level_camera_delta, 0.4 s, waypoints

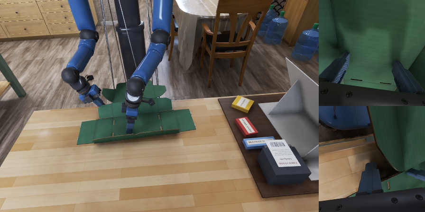R -325 669 746, 43 90 5, 90 -43 11, 0. L -175 688 638, -25 97 -2, 9 0 -100, 91. Base. Camera 705, -3 67 74, 100 4 0

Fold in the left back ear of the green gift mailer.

R501495441500500500500 L499512501501500500501 B500500500
